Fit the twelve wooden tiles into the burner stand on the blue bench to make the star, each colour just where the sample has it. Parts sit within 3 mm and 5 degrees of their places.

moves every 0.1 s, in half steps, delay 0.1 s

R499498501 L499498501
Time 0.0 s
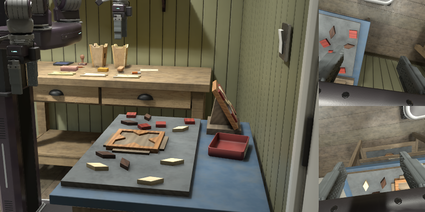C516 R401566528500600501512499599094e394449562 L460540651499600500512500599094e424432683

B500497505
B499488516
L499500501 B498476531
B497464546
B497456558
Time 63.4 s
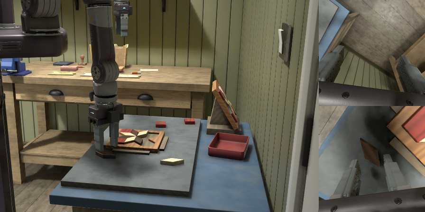C516 R460610522499600500572500569040e449484533 L458540679499600500469500595094e411433672

R499522499
R499524499
R499518501
R497508503
hold
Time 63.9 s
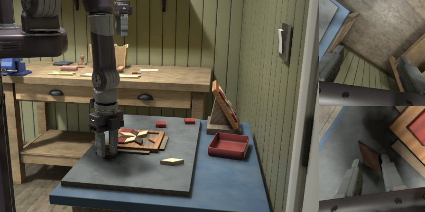C516 R461615522499600500572500569035e450489532 L459540679499600500469500595094e411433672

hold
R499498501500500497488
hold
R497498500500500500500
hold
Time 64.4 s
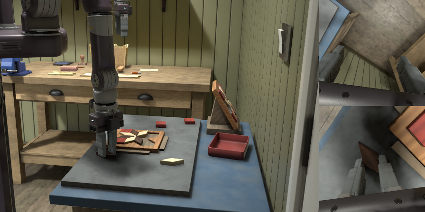C516 R461615522500600500572500569026e450489532 L458540679499600500469500595094e411433672

R499498501500500500496
R499498501
hold
hold
R497486500e495488506
R500472503500498500500e492478512
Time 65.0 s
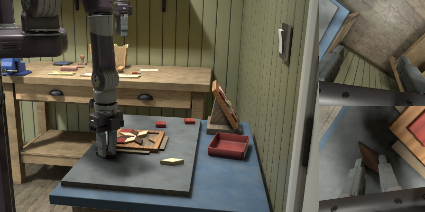C516 R461615522500600500572500569026e450490532 L458540679499600500469500595094e411433672

R512458519500490500500
R529452537500482500500
R546466556500474500500
R561486569500468500500
R566496576500468500500
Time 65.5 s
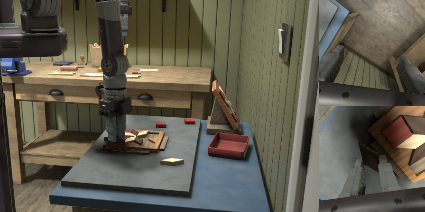C516 R469606531500600499560501580026e453481540 L458540679499600500469500595094e411433672

R567498578503468500500
R567500578503466500500
R561500575501466499500
R554500565501466499500
R542504552501468499500
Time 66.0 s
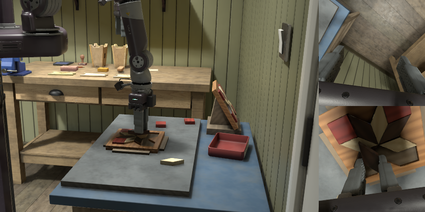C516 R487606551499600499532501595026e463483557 L459540679499600500469500595094e411433672

R527508533501474499500
R514510518501482499500
R506506508
hold
hold
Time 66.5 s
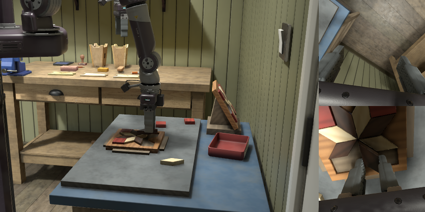C516 R492608558500600500516500599026e467486563 L458540679499600500469500595094e411433672

hold
R496504499
R496510499
R497514500
R497516500
R497514500
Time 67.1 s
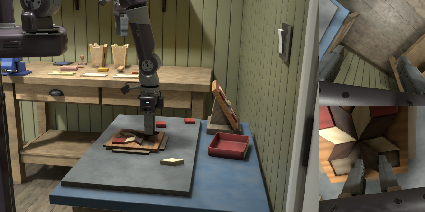C516 R492610557500600500516500599026e467488563 L458540679499600500469500595094e411433672

R497508500
hold
hold
hold
R499498501500500500510
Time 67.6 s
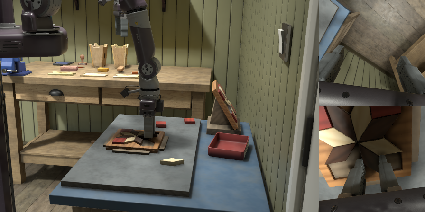C516 R492613557500600500516500599026e468490563 L458540679499600500469500595094e411433672

R499498501500500500504
hold
hold
R497492500
R497480500
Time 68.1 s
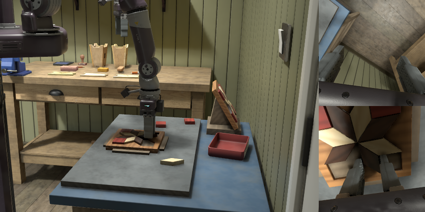C516 R492613557500600500516500599030e468490563 L458540679499600500469500595094e411433672

R504472484500496500503
R514472455500486500500
R525478431500476500500
R530490417500472500500
R534498409500468500504
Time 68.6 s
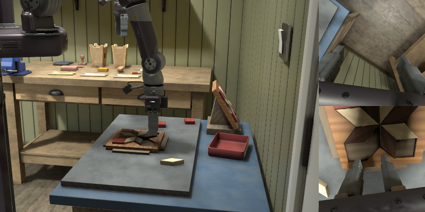C516 R496607546500600500503500600033e467486557 L458540679499600500469500595094e411433672

R534498406499466499500
R534498406497466500503
R531498409497466500500
R527500419499468499500
R524504435499468499500
